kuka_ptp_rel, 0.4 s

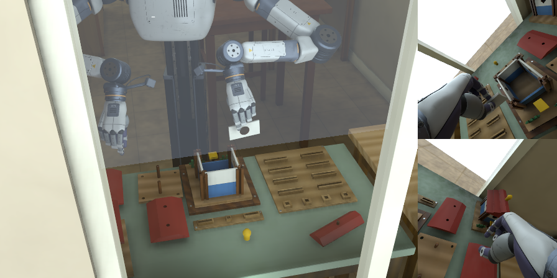R joints 68 38 -87 111 34 -77 78, 548 -107 200, 0 0 -100, 100 0 0, 11, tips 15 28 125, 15 65 125, 6 43 74, -10 40 66, -21 39 59. L joints 36 55 -60 135 22 -96 74, 423 230 196, -5 11 -99, -98 -20 2, 0, tips 19 -38 124, 18 -55 124, 6 -43 74, -10 -40 66, -22 -39 60. Torso joints 831. Base. Camera 1729 257 1066, -81 -8 -57, -6 100 -4

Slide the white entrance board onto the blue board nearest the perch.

R: PTP_REL {A1 0.02, A2 -0.09, A3 -0.01, A4 0.06, A5 -0.04, A6 -0.15, A7 0.07}
R: GRIP(11.0)
L: PTP_REL {A1 5.54, A2 -16.24, A3 -3.72, A4 -5.38, A5 -2.72, A6 -12.16, A7 -0.95}
